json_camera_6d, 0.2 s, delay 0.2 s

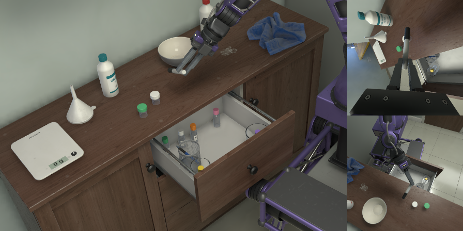R 30 -148 1663, -56 67 49, 82 42 38, 15. Camera 1372, -11 -74 -66
{"arm": {"position": [0.030, -0.148, 1.663], "rotation": [-0.053, -0.616, 0.786, 0.824, 0.418, 0.383], "gripper": 0.015}}

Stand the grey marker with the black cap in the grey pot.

{"arm": {"position": [0.029, -0.127, 1.620], "rotation": [0.467, -0.258, 0.846, 0.653, 0.746, -0.134], "gripper": 0.009}}
